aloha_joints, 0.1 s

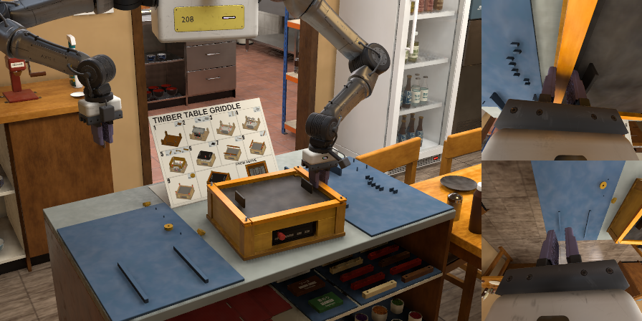R joints 56 74 -85 129 65 -75 34, 341 -339 331, 0 0 -100, -41 91 0, 15. L joints 15 51 -62 108 38 -71 -116, 311 274 123, 0 -1 -100, 16 -99 1, 21. Torso joints 652. Base. Camera 1774 -363 846, -89 24 -38, 26 97 0
[0.263, 0.890, -1.082, 1.886, 0.665, -1.235, -2.026, 0.22, 0.986, 1.300, -1.478, 2.259, 1.142, -1.311, 0.590, 0.16, 0.652, 0.000, 0.000, 0.000]

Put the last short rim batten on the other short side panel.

[0.260, 0.885, -1.086, 1.873, 0.660, -1.227, -2.032, 0.00, 0.985, 1.299, -1.478, 2.259, 1.142, -1.311, 0.591, 0.16, 0.652, 0.000, 0.000, 0.000]
